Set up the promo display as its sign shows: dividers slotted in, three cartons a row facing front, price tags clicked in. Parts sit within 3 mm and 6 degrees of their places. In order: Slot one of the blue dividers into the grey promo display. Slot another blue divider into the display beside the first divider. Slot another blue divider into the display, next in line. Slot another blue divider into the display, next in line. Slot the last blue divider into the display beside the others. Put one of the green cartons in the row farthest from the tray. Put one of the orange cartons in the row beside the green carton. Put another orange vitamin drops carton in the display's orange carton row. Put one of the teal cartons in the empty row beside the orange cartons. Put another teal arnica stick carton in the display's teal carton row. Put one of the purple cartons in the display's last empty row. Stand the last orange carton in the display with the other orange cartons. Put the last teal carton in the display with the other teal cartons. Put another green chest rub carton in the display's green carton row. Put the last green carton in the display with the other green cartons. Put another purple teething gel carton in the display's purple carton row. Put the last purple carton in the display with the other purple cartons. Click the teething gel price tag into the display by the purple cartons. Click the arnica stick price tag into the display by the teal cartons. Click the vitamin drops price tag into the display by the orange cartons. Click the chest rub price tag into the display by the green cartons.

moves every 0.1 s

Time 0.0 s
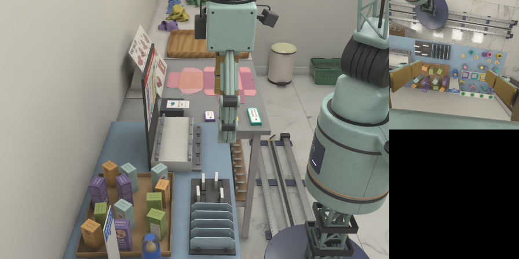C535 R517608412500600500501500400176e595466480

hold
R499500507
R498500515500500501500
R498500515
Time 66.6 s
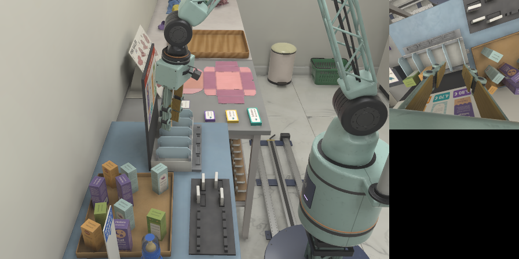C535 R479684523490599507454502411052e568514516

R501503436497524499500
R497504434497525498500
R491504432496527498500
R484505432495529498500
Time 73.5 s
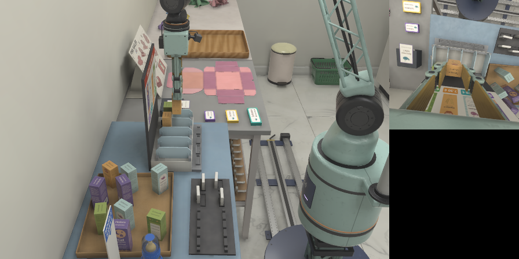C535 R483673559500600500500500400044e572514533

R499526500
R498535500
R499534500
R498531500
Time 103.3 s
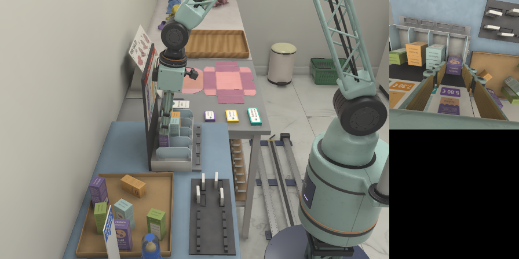C535 R474687526486599500500500400051e564516520

R500471492500504501500
R500475482500509501495
R500486469500515502500
R499497461501519503500
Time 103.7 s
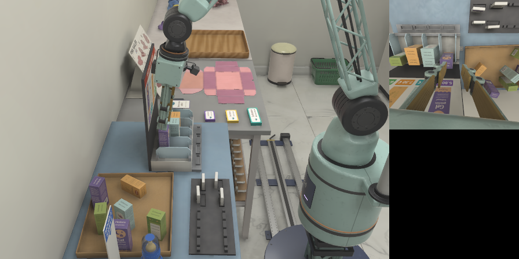C535 R474679516484599503483500401046e572513515

R499505460501518504500
R497510463501516505500
R496515466500514505500
R496517470501511505500
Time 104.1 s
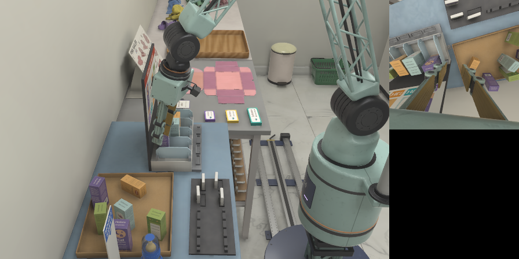C535 R473684501478597510461501408046e570513506

R495518474502509506500
R494518476502507507500
R495518480502505507500
R494518482502504507500
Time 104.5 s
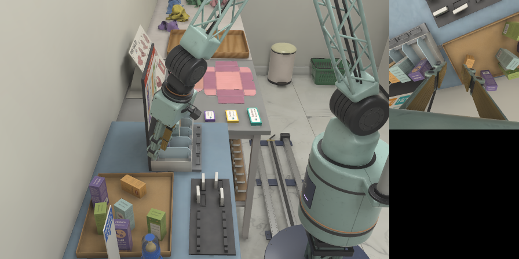C535 R471691492471594517452501412046e565517497

R493517483502503507500
R493518483503502506500
R493518484503502507500
R493520484504502507500
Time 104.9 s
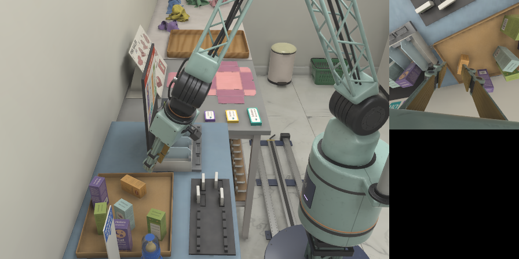C535 R468699485463590522449500414046e558521488

R492521484504502508500
R491522483504502508500
R490523484504502508500
R489522485504501507500
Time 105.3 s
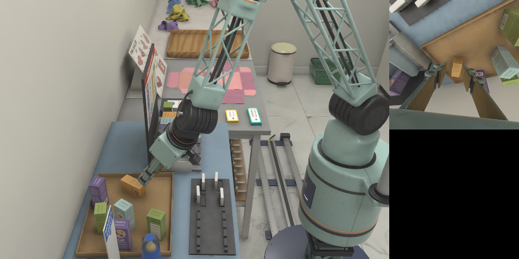C535 R464709478455584529446500416046e549529476

R490518491503501505500
R494511498501500503500
R498505502
hold
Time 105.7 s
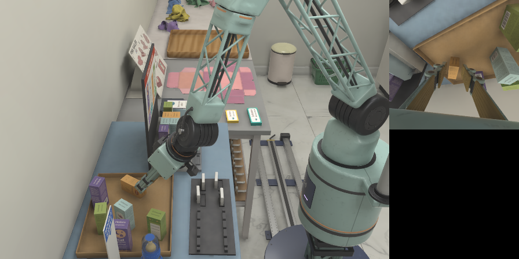C535 R462713477452582531446500416046e544535470

R500500500
hold
R499501500
R496506503
R493511505
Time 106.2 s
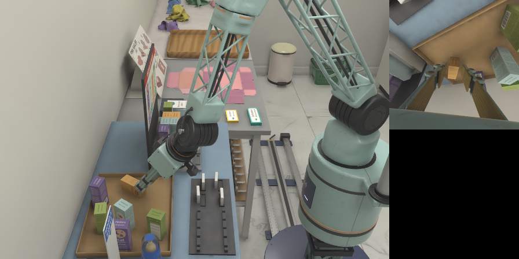C535 R461714477451582531446500416046e543536470

R491514506
R492514505
R492515506
R493514506
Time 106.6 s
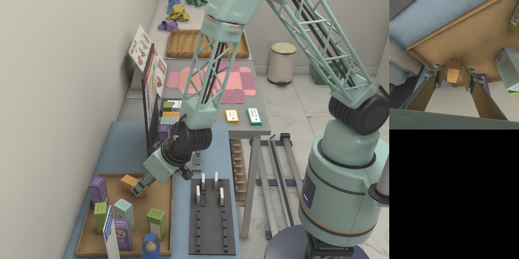C535 R458720479452582531446500416046e537540470

R494511504
R495507502
hold
hold
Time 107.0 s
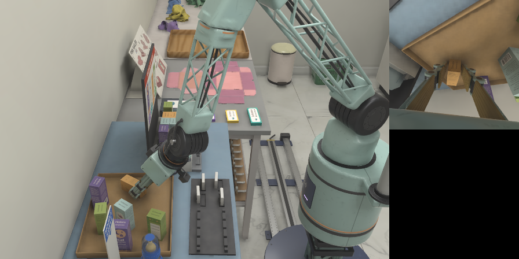C535 R456724481452582531446500416046e533543471

hold
R500500500500500500484
hold
hold
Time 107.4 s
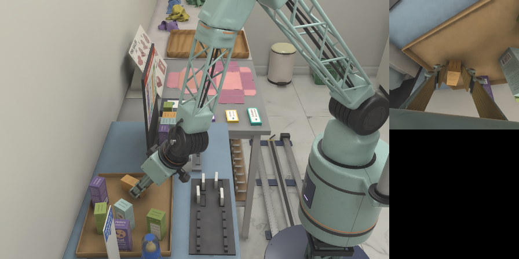C535 R456723481452582531446500416042e533543471

hold
hold
hold
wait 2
R500491500500500499500
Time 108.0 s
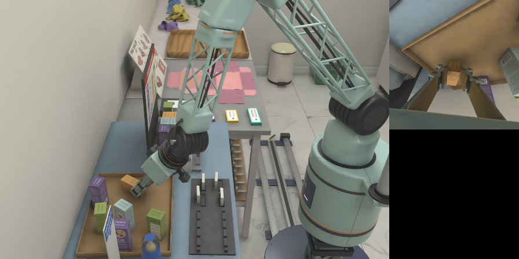C535 R456723481452582531446500416033e533543471

R500482500499499498500
R502480501497499495500
R502484501495498492500
R501486500494498491500
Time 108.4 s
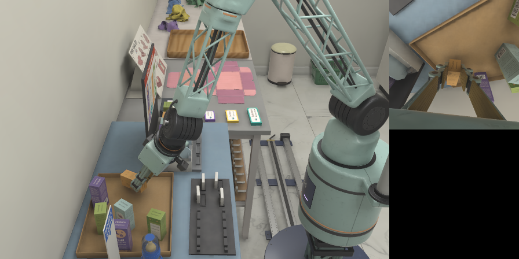C535 R456716481458587526448501415033e539537476

R501487500494497491500
R501491500495497492500
R501493500495497492500
R501495499495496492500
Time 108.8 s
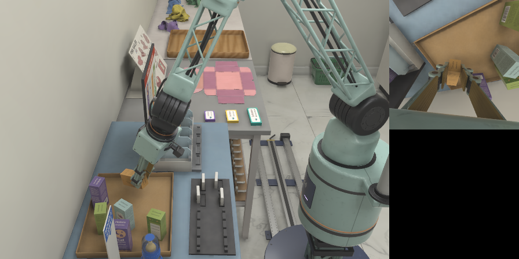C535 R457712480468593518452500412033e542532483

R502497500496495493500
R502498500496495493500
R502498500496495492500
R502498500496494492500
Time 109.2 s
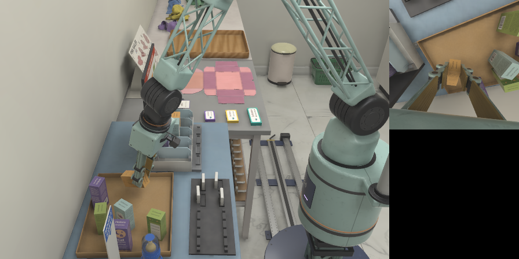C535 R457711480477597511459501409033e542532488

R503498500496493491500
R503498500496491491500
R503499499496488490500
R504499499496486489500
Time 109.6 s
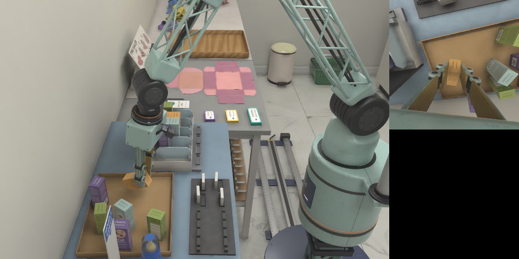C535 R459710480489599504473501404033e540532492

R504499499496482487500
R505499499497477486500
R506500499498473485500
R507500499500471484500
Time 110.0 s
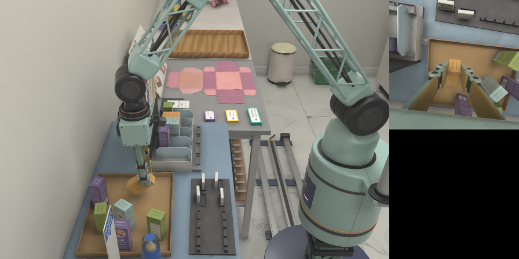C535 R461709480508600500507500400033e533537495

R507500500502470484500
R507500500504470484500
R507500500506470485500
R506501500508470486500
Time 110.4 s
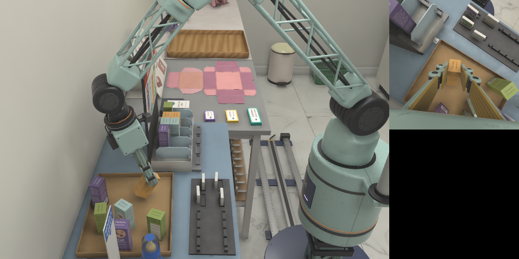C535 R464709480527595514549499413033e525545489

R507500500510470487500
R507501501512470488500
R506500501513470489500
R506500501514469490500
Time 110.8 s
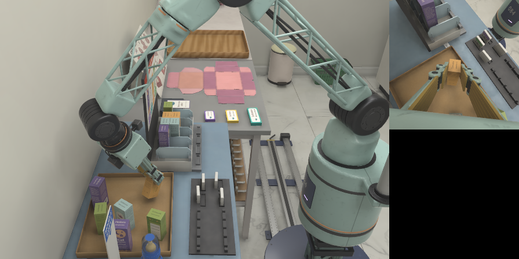C535 R467709480531586541581499441033e521553476

R506499500515469492500
R506499500516469494500
R505499500517469496500
R505499499517469497500
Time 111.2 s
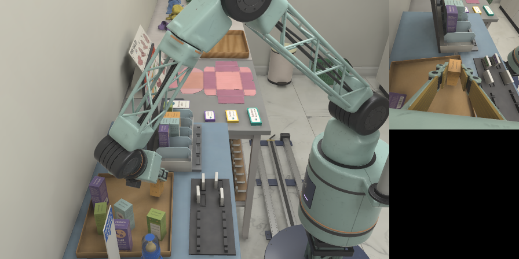C535 R470709480513572568598499481033e524556460

R504499499516471499500
R503500499514474501500
R502501499511480501500
R502502499507487501500
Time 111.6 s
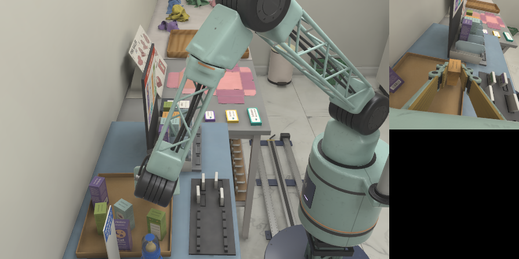C535 R471709480488559580599500515033e531557447

R501502499504494501500
R500501500
hold
hold
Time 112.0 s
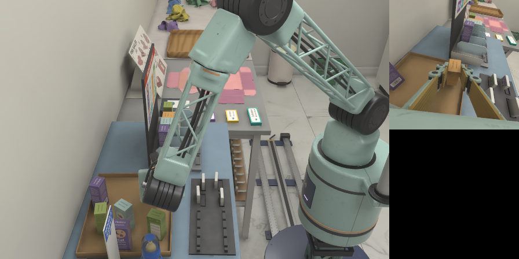C535 R471709480485557581598500518033e531558444

hold
R500506500
R500511500
R500512500
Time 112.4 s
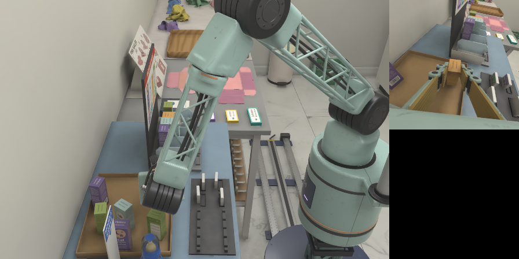C535 R471712480485557581598500518033e530560444

R500507500
R500503500
hold
hold
R500501500499500500515
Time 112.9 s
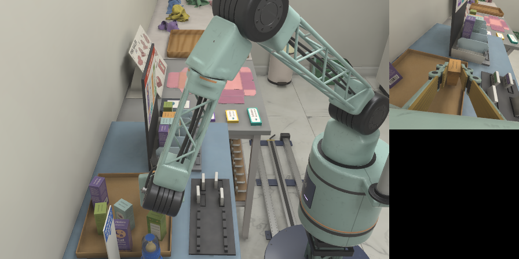C535 R471713480485557581598500518033e529561443

hold
hold
R500501500500500500500
hold
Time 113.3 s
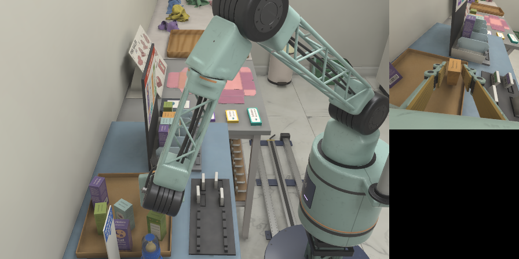C535 R471714480485557581598500518048e529561443

hold
R500494500
R500483500
R501473500498502500500
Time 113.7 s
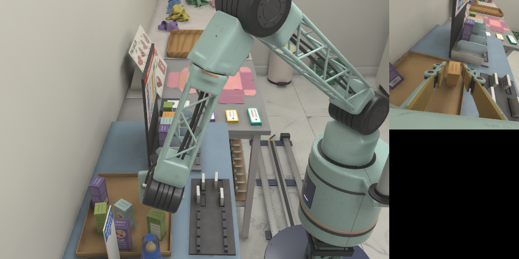C535 R471709480485557581598500518048e531559444

R501466500495507499500
R501469502489518499504
R501478504482531500500
R500487504477540503500
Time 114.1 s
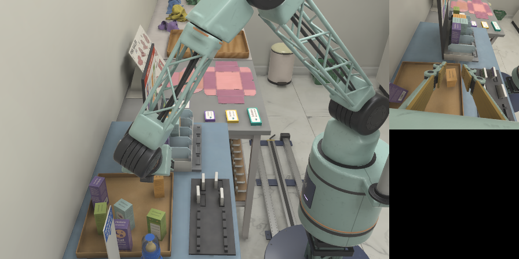C535 R472698481508572569599501486051e534549457

R500494503474544507500
R501498503474545511500
R500501504475545515500
R499502503478544519500
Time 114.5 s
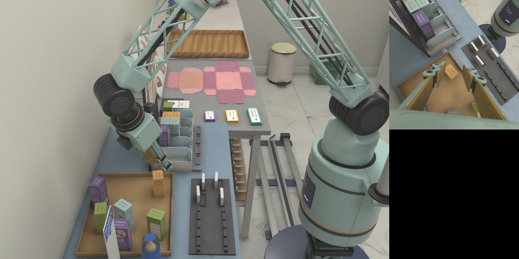C535 R472697482525593527571502429052e533540481

R499502504482543521500
R499502503486539521500
R499504503490532518500
R500506502494523514500
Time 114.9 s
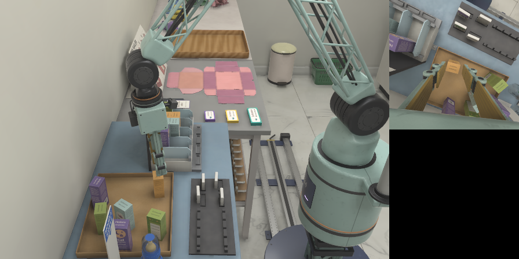C535 R472699483506600502526500403052e544528496

R499509501497513509500
R500507500499505504500
R499504500
R500501500500500500500
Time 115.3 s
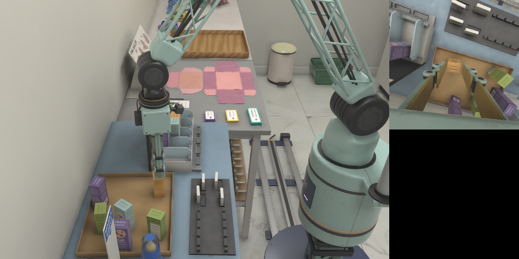C535 R471701483500600500518500402052e547527498

hold
hold
R500509501
R500517501500501500500
R499520501
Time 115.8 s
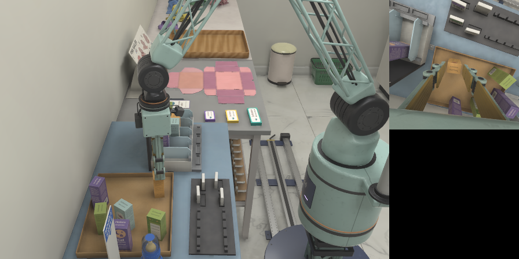C535 R471705483500600500518500402052e544528497

R500515500500500500489
R500508500
hold
hold
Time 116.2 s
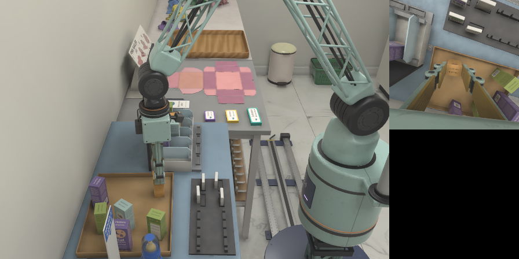C535 R471709483500600500518500402044e542530497

R500499500
R500491500
R501480500
R506465502
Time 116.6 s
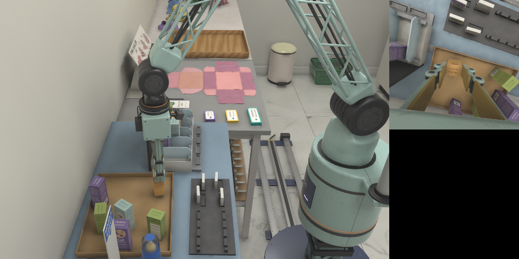C535 R472705484500600500518500402044e544528497

R514456505500501500500
R530456512500502500500
R543464519500503499500
R547472531500503499500
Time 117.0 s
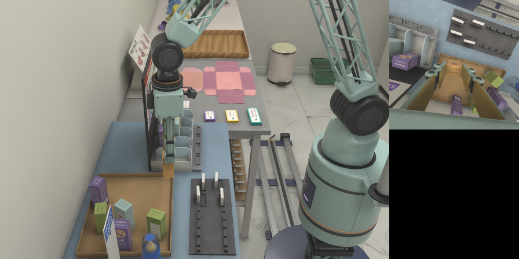C535 R483688488498600500515500401044e564517502

R543477541500504498500
R531481551501504497500
R520483558501504497500
R509485563502504497500
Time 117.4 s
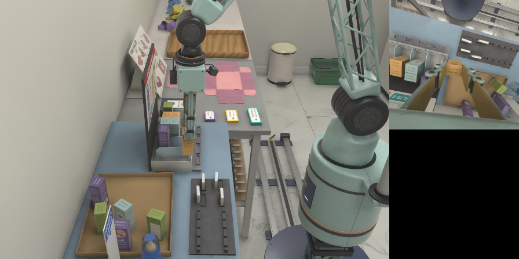C535 R496679508498600498510498401044e580509513

R503486565502504498500
R497488565503504499500
R495489565503504499500
R494491562504503499500
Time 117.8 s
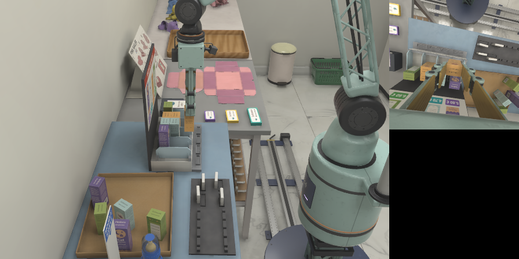C535 R495673535499600497504497400044e582509523

R493493559504503499500
R494497549
R496501538503502500500
R497505524
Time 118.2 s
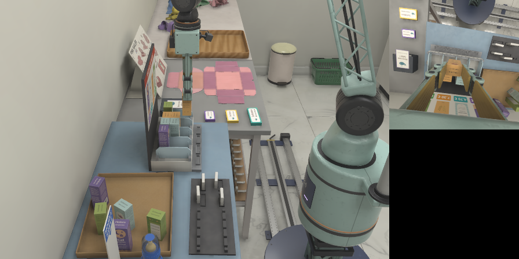C535 R493671556500600498501498400044e580510531

R499507512502501500500
R499506504
hold
hold
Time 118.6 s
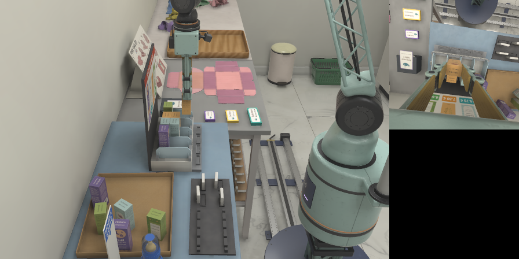C535 R492673559500600500500500400044e578511532

R499513500
R497527501
R495536501
R496534500
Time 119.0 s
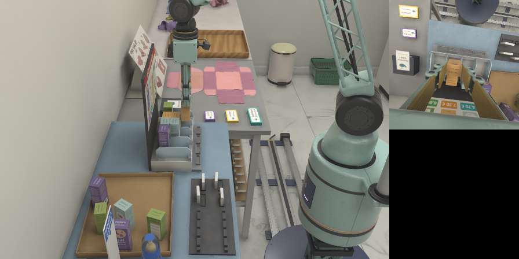C535 R491682559501600500500500400044e571514534

R497530500
R499527500
R500522500
R500518500
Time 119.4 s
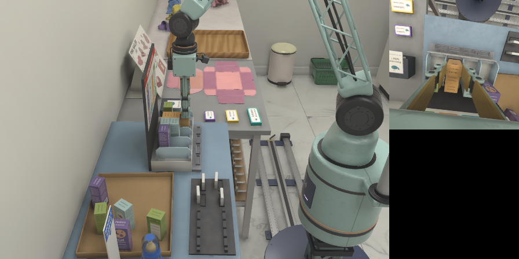C535 R491694559500600500500500400044e562519537

R501512500
R501508500
hold
hold
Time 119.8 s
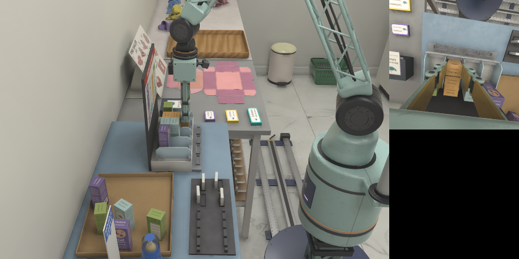C535 R491698559500600500500500400044e560520537

R501501500500500500510
R500501500500500500507
hold
R500500500
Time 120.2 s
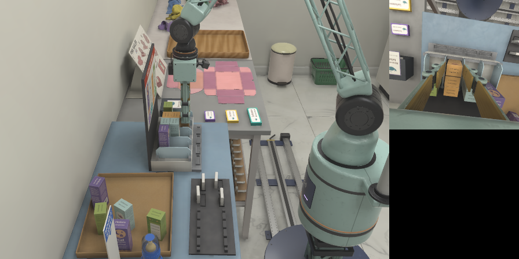C535 R491698559500600500500500400052e560520538

R501498500
R500490500
R500480500
R500467499
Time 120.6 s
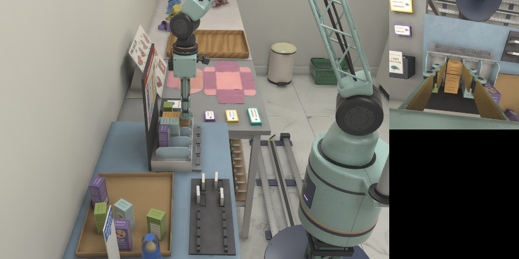C535 R491692559500600500500500400051e563518537

R500461495500502500500
R498465481500509500500
R496474466500517499500
R494486451500524499500
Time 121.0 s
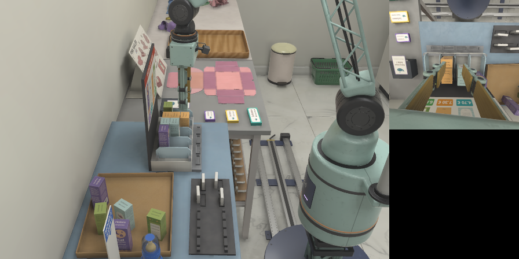C535 R490679549500600501483501401051e573513530

R493494443499527499500
R493501439499529500500
R493504439499529500500
R493505438498529500500
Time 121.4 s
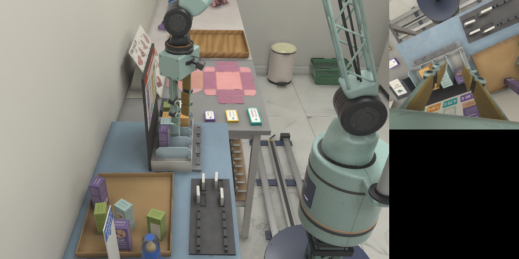C535 R487679524500600503444502417051e573512519

R492506439497529500500
R491507440497530501500
R488507440497530501500
R484507440497530500500
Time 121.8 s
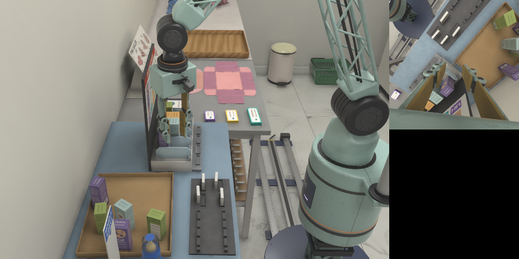C535 R483681499500600502414501449051e569514508

R480508440497531500500
R476510440497532501500
R471511441498533501500
R465511443498533501500
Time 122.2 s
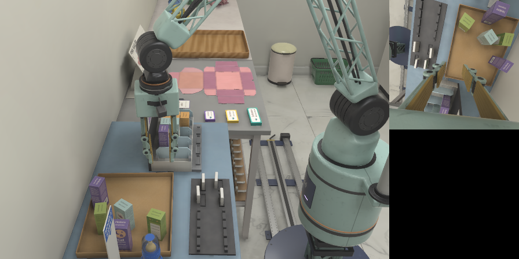C535 R473685474501600503400501494051e559520496

R460513446497533501500
R458513450497532502500
R459514455498529502500
R462513461498525502500
